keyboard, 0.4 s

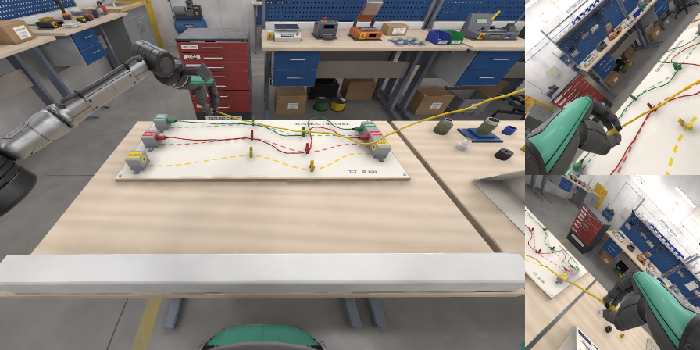R 618 25 305, -1 98 19, -23 -18 96, 8, tips 16 33 125, 23 54 125, 6 56 125, -10 42 56, -22 42 51. L -160 302 569, 6 99 16, -35 17 -92, 8, tips 15 -34 125, 24 -56 125, 6 -59 126, -10 -43 56, -22 -42 51. Base. Head 0 42. Camera 471, 0 73 69, 100 0 0

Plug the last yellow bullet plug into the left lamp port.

R> x8 L> x8
